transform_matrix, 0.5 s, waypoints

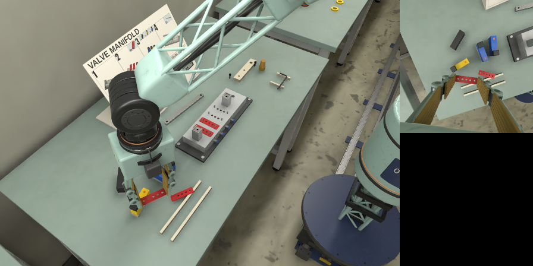R 717 -600 996, 2 -1 -100, -88 47 -2, 71. Camera 969 -280 1733, -52 -35 -78, -56 83 0
matrix: -0.467 -0.884 0.018 0.717 -0.884 0.467 -0.010 -0.600 0.001 -0.020 -1.000 0.996; gripper: 0.071

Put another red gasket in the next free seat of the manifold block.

matrix: -0.873 -0.488 0.001 0.518 -0.488 0.873 -0.004 -0.621 0.001 -0.004 -1.000 1.004; gripper: 0.065
